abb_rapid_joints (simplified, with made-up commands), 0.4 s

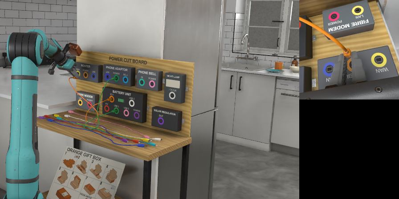R joints -51 6 93 -40 50 59, 637 535 233, 72 11 -69, -15 99 0, 10. Camera -525 -1259 545, 68 70 -20, 72 -69 4
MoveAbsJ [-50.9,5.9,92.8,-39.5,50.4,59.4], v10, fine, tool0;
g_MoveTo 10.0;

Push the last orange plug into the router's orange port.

MoveAbsJ [-50.8,5.9,92.3,-39.7,50.4,59.3], v20, fine, tool0;
g_MoveTo 1.1;
